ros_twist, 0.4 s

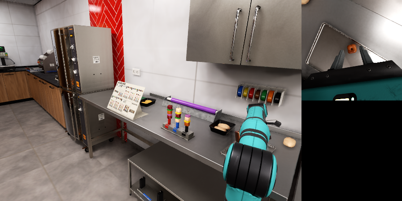R 606 161 66, 26 -22 -94, -64 -76 0, 46. Base. Camera -395 -180 602, 52 80 -31, 84 -55 1

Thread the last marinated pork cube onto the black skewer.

twist: {linear: {x: 0.001, y: 0.001, z: -0.005}, angular: {x: 0.00, y: 0.00, z: 0.00}}
gripper: {position: 0.046}
cmd_vel: {linear: {x: 0.000, y: 0.000}, angular: {z: 0.000}}
